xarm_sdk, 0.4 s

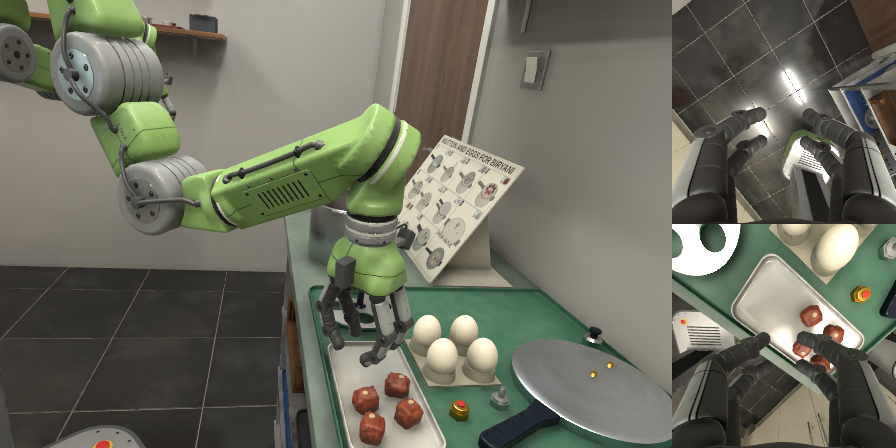R 249 -580 83, 8 0 -100, 6 -100 0, 29, tips 18 -22 147, 18 23 147, -18 22 146, -18 -22 146. L 465 435 193, 19 7 -98, 33 -94 0, 40, tips 18 28 147, 18 -28 146, -18 -28 146, -18 28 146. Base. Camera -147 -869 409, 70 63 -33, 69 -72 10
right.set_servo_cartesian([249.0, -579.7, 82.6, 180.0, -4.8, 3.4])
right.set_gripper_position(195)
right.move_thumb(18.4, -22.3, 146.7)
right.move_index(18.4, 22.6, 146.5)
right.move_middle(-18.4, 21.7, 146.2)
right.move_ring(-18.4, -22.2, 146.1)
left.set_servo_cartesian([464.7, 435.1, 193.3, -179.8, -11.9, 19.5])
left.set_gripper_position(268)
left.move_thumb(18.4, 27.9, 146.6)
left.move_index(18.4, -27.9, 146.5)
left.move_middle(-18.4, -27.9, 146.5)
left.move_ring(-18.4, 27.9, 146.5)
base.move(0.0, 0.0, 0.0)

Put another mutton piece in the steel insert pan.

right.set_servo_cartesian([223.4, -601.1, 73.8, 180.2, -4.7, -20.1])
right.move_thumb(18.4, -22.1, 146.7)
right.move_index(18.4, 22.9, 146.5)
right.move_middle(-18.4, 22.0, 146.3)
right.move_ring(-18.4, -22.3, 146.1)
left.set_servo_cartesian([464.6, 435.2, 193.3, -179.7, -11.9, 19.5])
left.set_gripper_position(271)
left.move_thumb(18.4, 28.1, 146.7)
left.move_index(18.4, -28.2, 146.5)
left.move_middle(-18.4, -28.2, 146.5)
left.move_ring(-18.4, 28.2, 146.5)
